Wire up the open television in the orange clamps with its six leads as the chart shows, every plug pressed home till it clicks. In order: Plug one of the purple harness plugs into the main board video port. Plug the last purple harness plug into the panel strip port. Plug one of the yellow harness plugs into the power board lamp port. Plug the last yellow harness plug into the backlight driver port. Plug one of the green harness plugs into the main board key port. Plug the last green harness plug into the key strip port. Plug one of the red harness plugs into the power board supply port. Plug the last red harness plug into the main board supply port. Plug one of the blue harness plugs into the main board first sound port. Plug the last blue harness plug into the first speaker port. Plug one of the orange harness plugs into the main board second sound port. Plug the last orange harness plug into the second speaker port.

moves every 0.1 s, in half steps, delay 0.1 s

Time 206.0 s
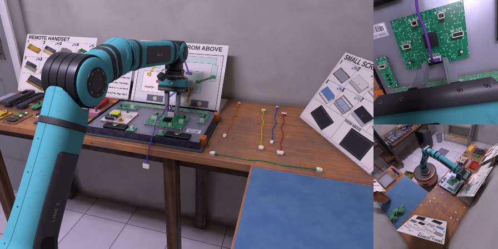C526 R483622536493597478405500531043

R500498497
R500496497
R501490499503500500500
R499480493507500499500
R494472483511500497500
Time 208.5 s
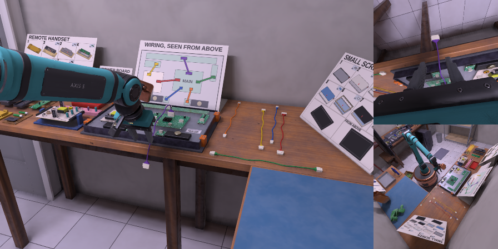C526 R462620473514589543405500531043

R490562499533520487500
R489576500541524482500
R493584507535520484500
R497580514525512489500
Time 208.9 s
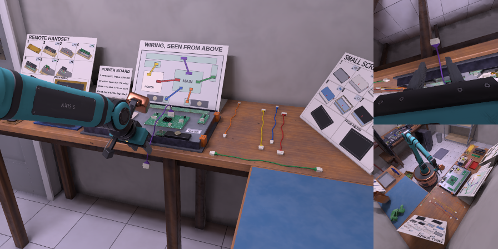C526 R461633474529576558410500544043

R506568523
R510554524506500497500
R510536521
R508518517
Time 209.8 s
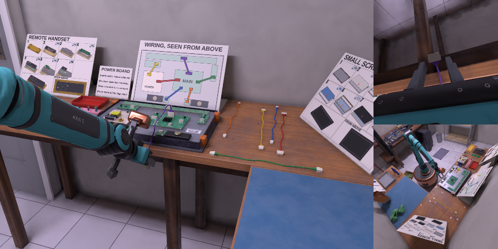C526 R463645480531572562411500545043

R500498497500500500460
R499498499500500500460
hold
hold
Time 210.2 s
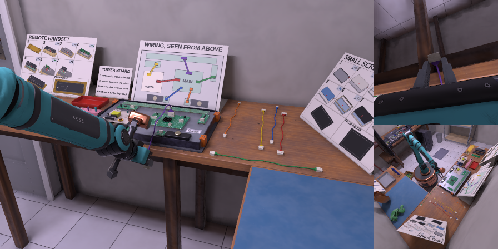C526 R463645479531572562411500545026

hold
R500488497
R499472493
R496446484499502501500
R493414476497502503500
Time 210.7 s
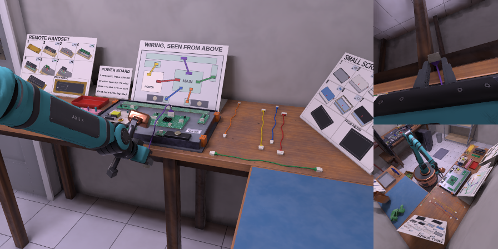C526 R463642479531572562411500545026

R492402475496500501500
R493412479
R494442486499500501500
R497472492499500501500
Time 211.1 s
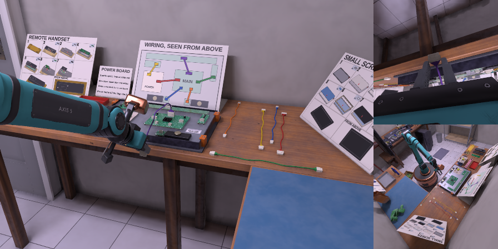C526 R462628475531574560411500545026

R499488496
hold
hold
hold
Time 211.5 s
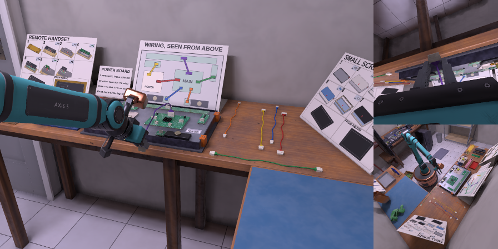C526 R462625474530574560411500545026

R499486501499496501500
R497474508497492503500
R497454523494486503500
R499442538492482503500
R501436564492480503500
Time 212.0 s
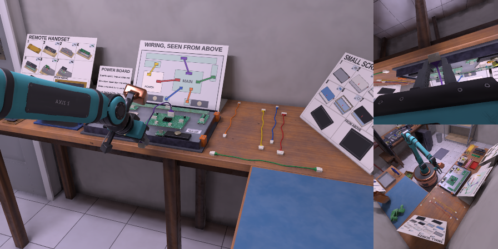C526 R461620477526576559408500540026

R507440586493482504500
R515456609497488503500
R524472623
R527482632
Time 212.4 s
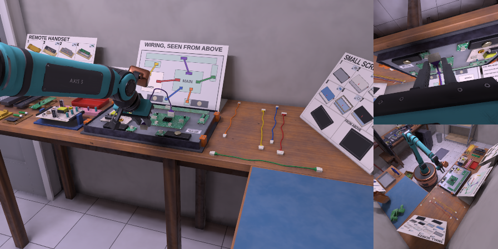C526 R463611490519579558405500531026

R527486634504500499500
R527484634
R527486632
R528492627
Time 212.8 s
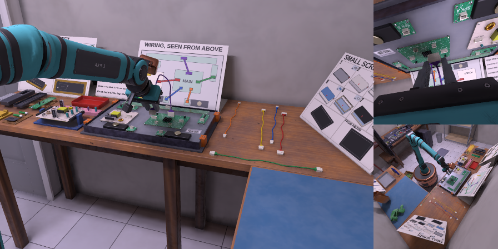C526 R468608515519579559405500531026

R528500622
R528510613
R528518602500500500500
R525524585
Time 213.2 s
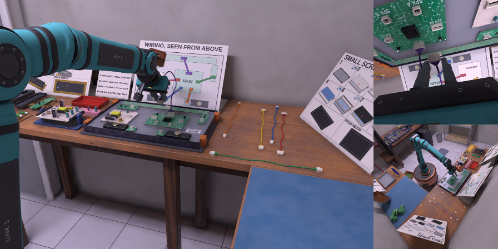C526 R474609540519579559405500531026

R521524569497500500500
R514518548
R510510533
R506504514
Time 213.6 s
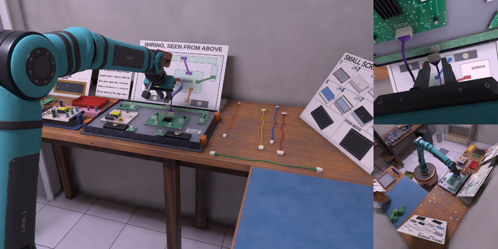C526 R477613552519580557405500531026

hold
hold
hold
hold
R504506510500500500506
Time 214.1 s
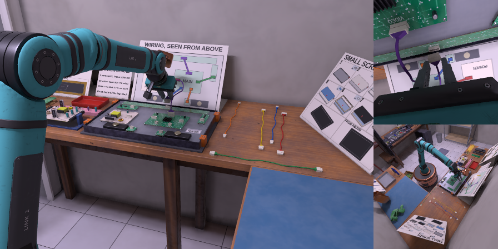C526 R478614554519580558405500531026

R506516520
R507522521
R503520514
R501512504
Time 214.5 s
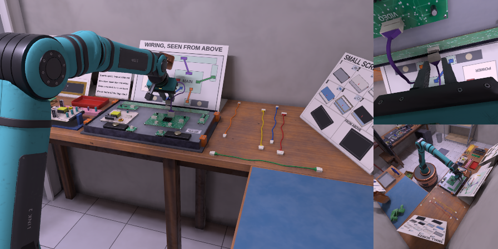C526 R479618557519580557405500531026

R500508500
R501506501
R503504503
R501502504
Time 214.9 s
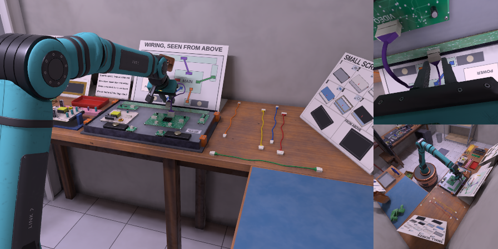C526 R479619558519580558405500531027

R501504501500498500506
R500504497
R497504492
R497502486
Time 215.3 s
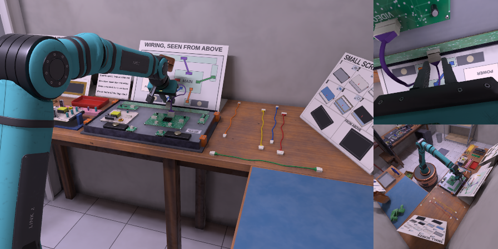C526 R479620558518579558405500530027

R496504482
R497506486
R499508490
hold
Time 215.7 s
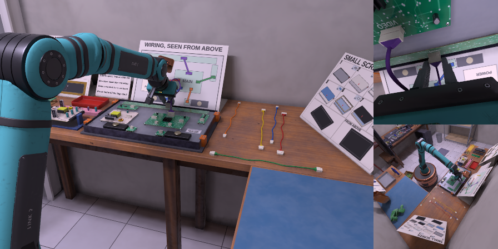C526 R479620556518579559405500530027

R499506496
hold
hold
hold
